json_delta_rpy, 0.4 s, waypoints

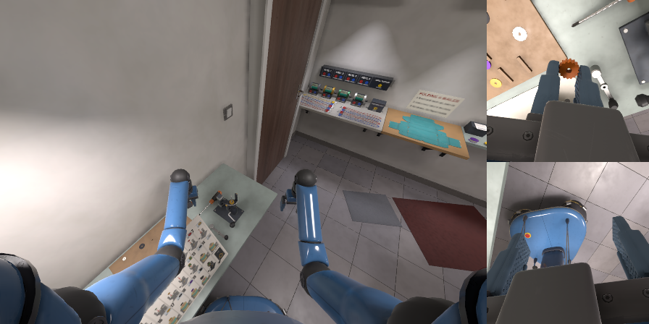R 508 -224 233, 0 0 -100, 0 -100 0, 94. L 554 284 170, 0 1 -100, 25 -97 0, 21. Base. Camera 110 2 962, 69 1 -72, 2 -100 0

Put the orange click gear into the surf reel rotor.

{"right": {"position": {"x": -0.2, "y": -0.2, "z": 0.0}, "rotation": {"roll": 0.1, "pitch": 0.0, "yaw": 0.0}}, "left": {"position": {"x": 17.7, "y": -137.3, "z": 61.6}, "rotation": {"roll": -0.5, "pitch": 0.2, "yaw": -26.2}, "grip": 0.14}, "base": {"forward": -0.1, "left": 0.0, "turn_left": 0.0}}
